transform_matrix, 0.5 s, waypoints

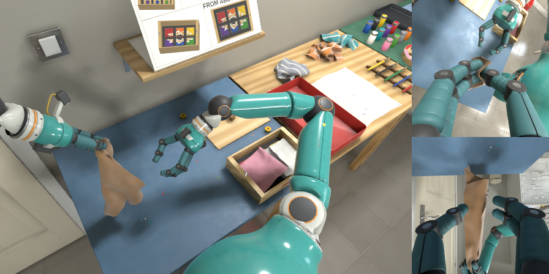R 437 -25 188, -1 85 -53, -100 -2 -2, 38, tips 0 -28 145, 12 27 147, -12 27 147. L 466 109 349, -1 -61 -79, -87 -39 31, 0, tips 0 6 146, 12 -5 146, -12 -3 147. Base. Camera 22 136 862, 50 -38 -78, -57 -82 3
right matrix: 0.027 -1.000 -0.006 0.437 -0.529 -0.019 0.849 -0.025 -0.848 -0.020 -0.529 0.188; gripper: 0.038; thumb: 0.000 -0.028 0.145; index: 0.012 0.027 0.147; middle: -0.012 0.027 0.147
left matrix: 0.497 -0.868 -0.015 0.466 -0.694 -0.387 -0.607 0.109 0.521 0.311 -0.795 0.349; gripper: 0.000; thumb: 0.000 0.006 0.146; index: 0.012 -0.005 0.146; middle: -0.012 -0.003 0.147
base: 0.000 0.000 0.000

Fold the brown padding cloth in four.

right matrix: 0.026 -1.000 -0.006 0.437 -0.529 -0.019 0.849 -0.025 -0.848 -0.019 -0.529 0.188
left matrix: 0.497 -0.868 -0.014 0.466 -0.694 -0.388 -0.607 0.109 0.521 0.311 -0.795 0.349; thumb: 0.000 -0.020 0.130; index: 0.012 0.014 0.136; middle: -0.012 0.017 0.136
